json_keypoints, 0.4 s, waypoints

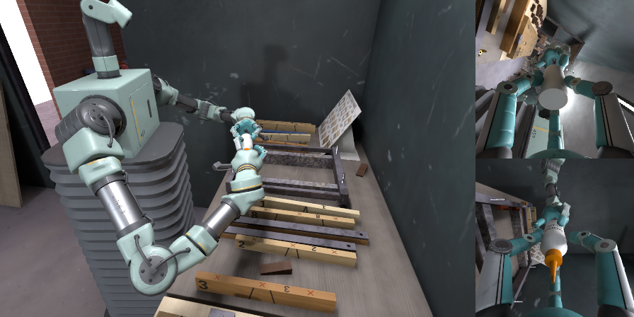R 430 -10 272, 0 100 0, 50 0 87, 50, tips 0 -33 146, 29 17 147, -28 17 147. L 431 52 271, 1 -100 0, 86 1 50, 38, tips 0 25 146, 24 -14 146, -23 -14 146. Base. Camera 427 -799 663, -3 88 -48, 100 2 -3
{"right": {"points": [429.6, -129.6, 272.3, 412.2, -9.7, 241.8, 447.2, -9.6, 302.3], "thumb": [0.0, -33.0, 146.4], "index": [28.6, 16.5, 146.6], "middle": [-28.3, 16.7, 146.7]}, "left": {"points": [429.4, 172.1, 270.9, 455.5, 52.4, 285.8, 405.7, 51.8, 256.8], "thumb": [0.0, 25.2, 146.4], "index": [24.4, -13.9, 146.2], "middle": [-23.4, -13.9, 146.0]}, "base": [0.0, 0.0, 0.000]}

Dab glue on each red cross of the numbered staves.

{"right": {"points": [429.3, -135.6, 272.0, 410.2, -15.7, 238.6, 448.3, -15.5, 304.6], "thumb": [0.0, -36.1, 146.5], "index": [30.8, 17.9, 146.6], "middle": [-30.6, 18.1, 146.6]}, "left": {"points": [429.4, 172.0, 271.5, 449.0, 52.3, 282.8, 412.1, 51.8, 261.2], "thumb": [0.0, 8.6, 139.7], "index": [3.9, -1.9, 136.6], "middle": [-3.6, -1.4, 136.4]}}
